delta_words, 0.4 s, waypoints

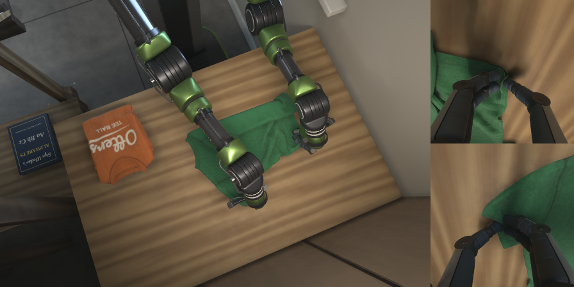R 113 955 11, 0 100 -1, -49 1 87, 2, tips 0 -9 146, 12 10 146, -12 10 146. L 303 956 192, 0 100 0, 52 0 -85, 4, tips 0 10 146, 12 -11 146, -12 -11 146. Base. Camera 973, 0 98 19, 100 0 0

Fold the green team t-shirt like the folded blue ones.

R left 1 down 3 tipaway 0 close 2t500508499i500493501m500493501 L down 4 away 1 close 4t500492500i500505501m500506501 B500500500
